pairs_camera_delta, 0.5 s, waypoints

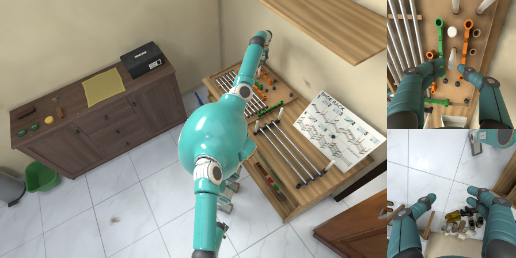R 156 626 1345, 14 51 85, 67 -68 30, 59, tips 0 -39 145, 12 37 146, -12 37 146. L 504 -490 1708, 7 56 82, 89 -40 20, 22, tips 0 20 145, 12 -19 147, -12 -19 146. Base. Camera 2115, -14 -53 -84

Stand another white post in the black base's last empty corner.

R: position x=+0 y=+0 z=+0 rotation rx=+0.0 ry=+0.0 rz=-0.1 grip=-1 thumb thumb_x=+0 thumb_y=+0 thumb_z=+0 index index_x=+0 index_y=+0 index_z=+0 middle middle_x=+0 middle_y=+0 middle_z=+0 | L: position x=+4 y=+11 z=+19 rotation rx=+0.5 ry=-0.1 rz=+0.1 grip=-2 thumb thumb_x=+0 thumb_y=-2 thumb_z=+0 index index_x=+0 index_y=+1 index_z=+0 middle middle_x=+0 middle_y=+1 middle_z=+0 | base forward=+0 left=+0 turn_left=+0.0
